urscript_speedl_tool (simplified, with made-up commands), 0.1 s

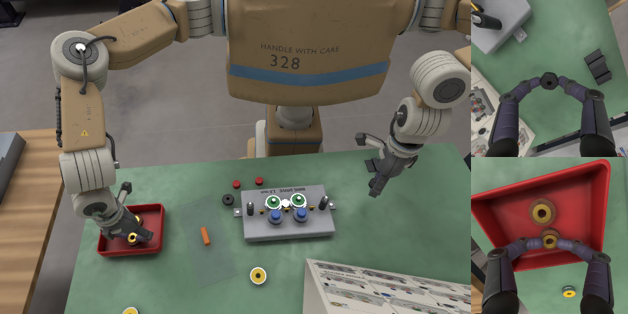R -287 717 255, 0 100 0, 98 0 -20, 19, tips 0 -17 130, 0 18 131. L 308 643 354, 0 100 0, 50 0 86, 25, tips 0 21 146, 0 -21 147. Base. Camera 731, -4 82 56, 100 5 0

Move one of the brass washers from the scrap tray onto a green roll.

right: speedl(in_tool([0.000, 0.000, 0.000, 0.00, 0.00, 0.00]), a=5)
right: rq_move(247)
right: set_thumb([0.000, 0.023, -0.008])
right: set_index([0.000, -0.032, -0.018])
left: speedl(in_tool([0.000, 0.000, 0.000, 0.00, 0.00, 0.00]), a=5)
left: rq_move(234)
left: set_thumb([0.000, 0.000, 0.000])
left: set_index([0.000, 0.000, 0.000])
set_base([0.000, 0.000, 0.00])
